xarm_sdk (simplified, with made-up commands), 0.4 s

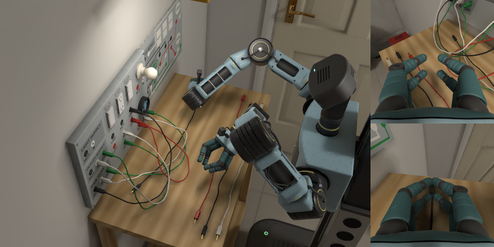R 559 -343 28, 13 -90 -41, -99 -14 0, 0, tips 19 -6 131, 19 6 131, -19 9 132, -19 -9 132. L 386 142 121, 51 65 -56, 78 -62 0, 19, tips 19 18 131, 19 -18 131, -19 -18 131, -19 18 131. Base. Camera 174 963 1169, 23 -66 -71, -94 -33 0
right.set_servo_cartesian([558.7, -343.1, 27.9, 179.6, -65.7, -81.4])
right.set_gripper_position(0)
right.move_thumb(18.6, -6.2, 130.9)
right.move_index(18.6, 6.0, 131.2)
right.move_middle(-18.6, 9.3, 132.1)
right.move_ring(-18.6, -8.6, 131.8)
left.set_servo_cartesian([386.2, 142.1, 120.8, -180.0, -55.9, 51.5])
left.set_gripper_position(147)
left.move_thumb(18.6, 17.9, 131.2)
left.move_index(18.6, -17.7, 131.2)
left.move_middle(-18.6, -18.3, 130.8)
left.move_ring(-18.6, 18.0, 131.0)
base.move(0.0, 0.0, 0.0)

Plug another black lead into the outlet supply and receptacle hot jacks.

right.set_servo_cartesian([558.4, -340.7, 51.5, 180.1, -65.6, -81.8])
right.set_gripper_position(2)
right.move_thumb(18.6, -2.0, 129.2)
right.move_index(18.6, -0.9, 128.5)
right.move_middle(-18.6, -1.4, 128.5)
right.move_ring(-18.6, 0.5, 128.3)
left.set_servo_cartesian([386.2, 142.2, 121.4, -179.9, -55.9, 51.5])
left.set_gripper_position(148)
left.move_thumb(18.6, 17.7, 131.2)
left.move_index(18.6, -17.0, 131.2)
left.move_middle(-18.6, -18.4, 130.7)
left.move_ring(-18.6, 18.1, 130.9)
base.move(0.2, 0.0, 0.0)
